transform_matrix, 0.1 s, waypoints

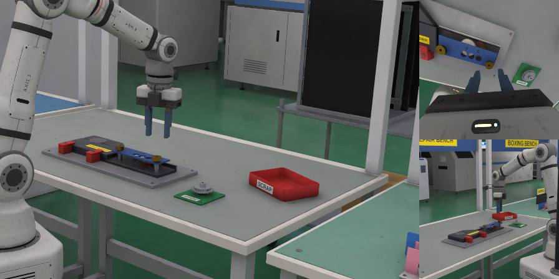R 507 64 132, -1 0 -100, 62 -79 0, 40. Camera -448 -1467 592, 57 78 -25, 81 -58 5
matrix: 0.786 0.618 -0.011 0.507 0.618 -0.786 -0.003 0.064 -0.011 -0.005 -1.000 0.132; gripper: 0.040

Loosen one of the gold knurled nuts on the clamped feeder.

matrix: 0.785 0.620 -0.011 0.505 0.620 -0.785 -0.003 0.063 -0.010 -0.005 -1.000 0.117; gripper: 0.037
